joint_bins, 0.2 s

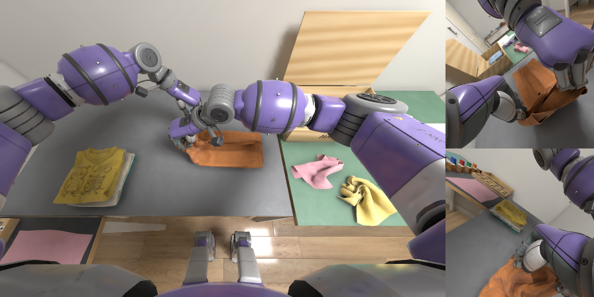R joints 83 21 -88 105 67 -46 -6, 370 127 132, 1 10 -99, 5 99 10, 0, tips 15 39 125, 22 52 126, 4 50 126, -13 47 122. L joints 86 40 -77 82 100 -66 -59, 499 121 132, 0 8 -100, 5 100 8, 0, tips 14 -39 125, 22 -50 126, 5 -50 125, -12 -47 122. Torso joints 480. Base. Head 0 62. Camera 125 1 571, 47 0 -88, 0 -100 0

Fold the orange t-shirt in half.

129 147 132 143 136 131 121 0 128 128 128 128 128 128 128 128 128 128 128 128 138 120 120 133 126 130 145 0 128 128 128 128 128 128 128 128 128 128 128 128 128 128 128 128 128 128
